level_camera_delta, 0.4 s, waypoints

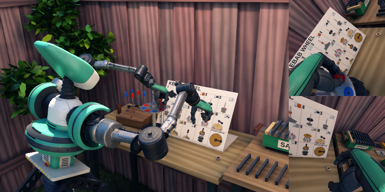R 231 647 1339, -7 99 15, 93 0 38, 45, tips 15 17 124, 24 76 125, 7 77 125, -10 40 66, -21 39 60. L 61 652 1552, -2 100 0, -94 -2 -34, 7, tips 14 -35 125, 21 -55 126, 4 -59 126, -10 -40 66, -21 -39 60. Base. Camera 888, -2 36 93, 100 5 0

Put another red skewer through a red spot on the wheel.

R500500500501501500499t500500500i500500500m500500500r500500499l499501499 L499504500500500499493t501491498i500505498m501504499r501500500l500499499 B500500500
